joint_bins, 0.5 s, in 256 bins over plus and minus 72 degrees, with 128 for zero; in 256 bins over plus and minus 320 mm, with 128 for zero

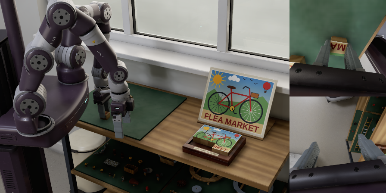R joints -22 21 1 131 0 28 22, 342 -74 251, 0 0 -100, 0 100 0, 94. L joints 71 24 64 108 1 -16 94, 118 361 37, -1 0 -100, -24 -97 0, 35. Torso joints 751. Base. Camera 739 -1333 1085, -21 85 -48, 98 21 -6

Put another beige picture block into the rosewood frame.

128 128 128 128 128 128 128 255 125 123 126 133 128 131 129 74 128 128 128 128
